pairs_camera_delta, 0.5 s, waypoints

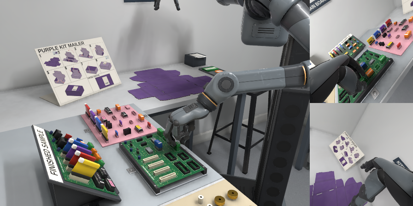R 64 -498 1378, 0 91 41, -96 -11 26, 96, tips 17 -13 122, 29 106 123, 6 107 125, -18 107 121. L 71 115 817, -12 91 40, 97 1 26, 14, tips 15 -31 123, 25 -61 124, 6 -63 125, -14 -43 56. Base. Camera 1342, 0 -91 -41

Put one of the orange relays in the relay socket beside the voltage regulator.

R: position x=+0 y=+0 z=+0 | L: position x=-50 y=-78 z=+53 rotation rx=+0.1 ry=-5.2 rz=-2.8 grip=+2 thumb thumb_x=+1 thumb_y=+1 thumb_z=+0 index index_x=+1 index_y=-3 index_z=+1 middle middle_x=+0 middle_y=+1 middle_z=+0 ring ring_x=+0 ring_y=+1 ring_z=+5 | base forward=+0 left=+0 turn_left=+0.0
